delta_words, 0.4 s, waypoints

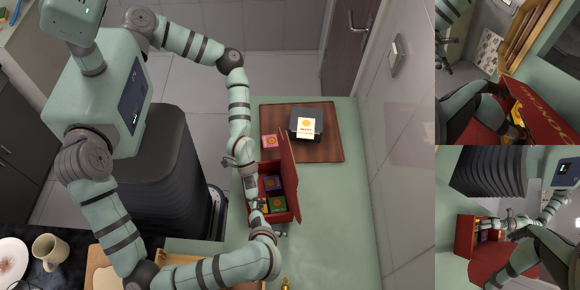R 44 857 304, 57 74 35, -53 0 85, 81, tips 13 -10 103, 18 89 104, 3 90 105. L 10 1020 418, 29 94 -17, -4 18 98, 66, tips 13 0 104, 18 -78 106, 3 -79 105. Base. Camera 1873, -10 84 54, 99 12 0

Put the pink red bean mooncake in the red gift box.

R right 0 L right 8 up 41 away 46 tipaway 3 tipleft 2 open 1t500500500i500501500m500500500 B500500500
